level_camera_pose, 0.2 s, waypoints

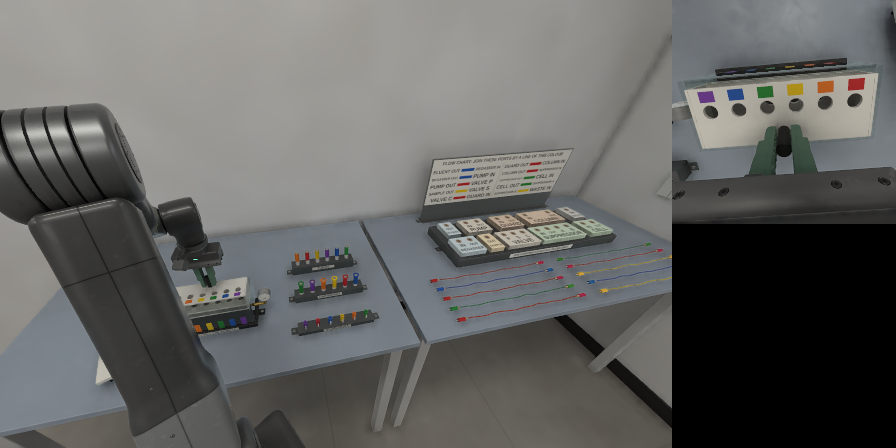R -363 543 508, 0 100 0, -98 0 -21, 14. Base. Camera 691, 0 56 83, 100 0 0
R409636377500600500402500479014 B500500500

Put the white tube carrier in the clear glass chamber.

R409649377500600500402500480000
